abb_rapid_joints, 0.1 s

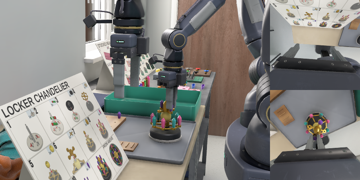R joints -13 22 2 120 -28 47 58, 370 -148 132, 0 0 -100, -38 -92 0, 12. L joints -1 6 0 99 -21 76 7, 400 280 281, 0 0 -100, 0 -100 0, 110. Torso joints 513. Base. Camera 167 1071 461, 26 -94 -22, -96 -27 2
T_ROB_R: MoveAbsJ [-12.9,22.0,2.3,120.0,-28.3,47.1,58.4], vmax, fine, tool0;
T_ROB_R: g_MoveTo 12.2;
T_ROB_L: MoveAbsJ [-1.3,6.4,0.2,99.0,-20.7,76.1,6.8], vmax, fine, tool0;
T_ROB_L: g_MoveTo 110.0;
Set_torso [513.1];
Set_base [0.0,0.0,0.0];

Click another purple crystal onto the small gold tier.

T_ROB_R: MoveAbsJ [-12.8,22.5,2.1,120.2,-28.5,46.4,58.6], vmax, fine, tool0;
T_ROB_R: g_MoveTo 0.2;
Set_base [-0.1,-0.1,0.0];
